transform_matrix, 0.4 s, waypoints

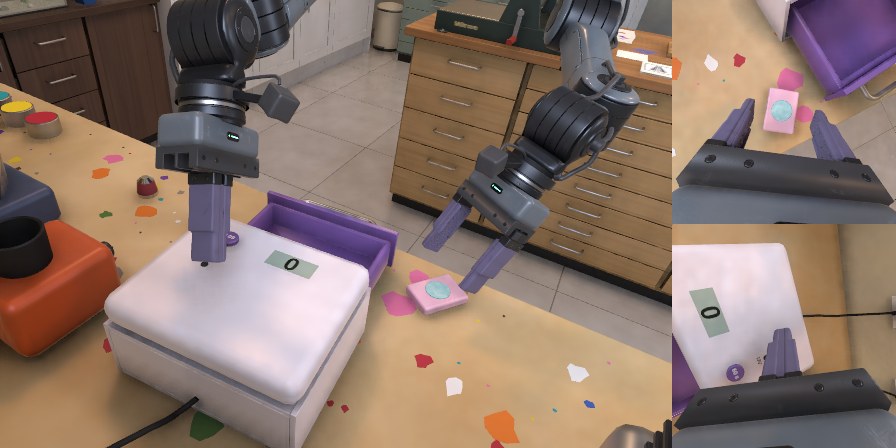R 718 -20 152, 50 34 -80, 85 -1 53, 0. L 480 165 61, 43 -31 -85, -57 -82 0, 74. Camera 966 250 454, -71 -38 -60, -52 85 7
right matrix: -0.168 0.851 0.498 0.718 0.942 -0.011 0.337 -0.020 0.292 0.525 -0.799 0.152; gripper: 0.000
left matrix: 0.696 -0.574 0.432 0.480 -0.486 -0.819 -0.305 0.165 0.529 0.002 -0.849 0.061; gripper: 0.074

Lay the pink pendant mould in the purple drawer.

right matrix: -0.168 0.851 0.497 0.718 0.942 -0.011 0.337 -0.020 0.292 0.525 -0.799 0.152
left matrix: 0.697 -0.573 0.432 0.481 -0.484 -0.820 -0.306 0.164 0.529 0.004 -0.849 0.058; gripper: 0.077
